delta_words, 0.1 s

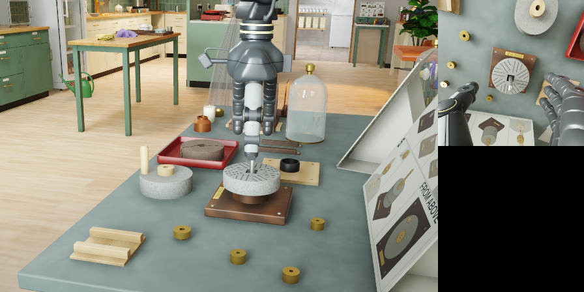R 68 248 872, 0 100 0, 8 0 100, 136, tips 0 -79 176, 30 76 179, 0 80 178, -30 76 179. Camera 1190, 1 30 96, 100 -2 0

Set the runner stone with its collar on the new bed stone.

R left 19 up 20 away 8 tipaway 0 open 16t500491501i500510499m500509500r500510499
